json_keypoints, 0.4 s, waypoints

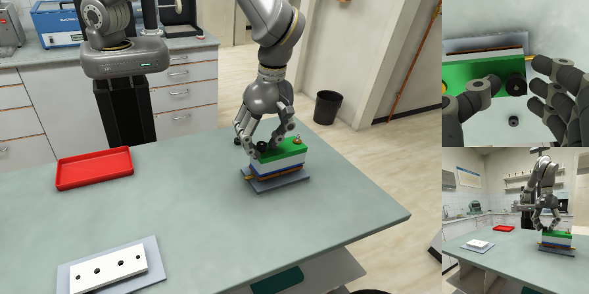R 630 303 133, 0 0 -100, -13 -99 0, 34, tips 0 -30 176, 30 27 178, 0 28 178, -30 28 178. Base. Camera 1121 -7 545, -74 30 -60, 36 93 2
{"arm": {"points": [629.4, 302.4, 253.4, 633.1, 329.6, 133.4, 626.2, 275.7, 133.3], "thumb": [0.0, -29.8, 176.1], "index": [30.3, 27.5, 178.1], "middle": [0.0, 27.8, 177.9], "ring": [-30.3, 28.1, 178.0]}, "base": [0.0, 0.0, 0.000]}

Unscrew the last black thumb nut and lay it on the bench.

{"arm": {"points": [630.3, 302.2, 253.0, 649.8, 317.9, 133.0, 611.0, 287.0, 133.0], "thumb": [0.0, -24.8, 176.1], "index": [30.3, 23.5, 178.1], "middle": [0.0, 23.8, 177.9], "ring": [-30.3, 24.1, 178.0]}, "base": [-0.1, 0.0, 0.000]}
